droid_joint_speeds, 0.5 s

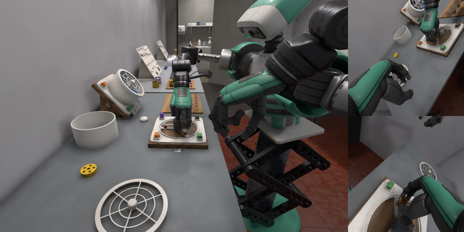R joints 108 31 -92 111 97 -52 -3, 420 79 921, 0 0 -100, 14 99 0, 14, tips 15 32 124, 24 61 125, 6 60 125, -10 43 56, -22 42 51. L joints 109 108 -67 125 116 -80 -13, 366 357 1048, 0 -1 -100, -82 58 0, 24, tips 15 -27 124, 24 -67 125, 6 -66 125, -10 -41 66, -21 -39 60. Torso joints 179. Camera 523 656 1237, -9 -90 -43, -99 11 -1

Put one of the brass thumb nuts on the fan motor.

[-0.01, 0.00, 0.00, 0.00, 0.00, 0.00, -0.01, 1.00, 0.000, -0.002, 0.000, 0.000, 0.002, 0.000, 0.000, 0.000, 0.000, 0.000, -0.002, 0.002, 0.000, 0.000, 0.002, 0.00, 0.00, 0.00, 0.00, 0.00, 0.00, 0.00, 0.75, 0.000, 0.000, 0.000, 0.000, 0.000, 0.000, 0.000, 0.000, 0.000, 0.000, 0.000, 0.000, 0.000, 0.000, 0.000, 0.000]
